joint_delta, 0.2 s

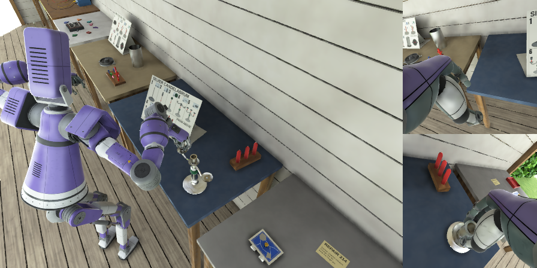R joints -48 71 88 138 59 -116 102, 273 -484 201, 0 -1 -100, 9 -100 1, 23, tips 16 28 124, 24 66 125, 6 66 125, -10 43 56. L joints 66 108 -29 139 92 -50 57, 381 265 252, 4 -34 -94, -100 -9 -1, 37, tips 15 -11 124, 15 -82 125, 6 -44 74, -10 -40 66. Torso joints 443. Base. Camera -386 -907 1035, 65 31 -70, 43 -90 -1

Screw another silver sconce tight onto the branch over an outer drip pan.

R489465515511496558414501t500499500i500501500m500501500r500499500 L499501495502497504501500t500500500i500500500m500500500r500499499 T502 B500500500
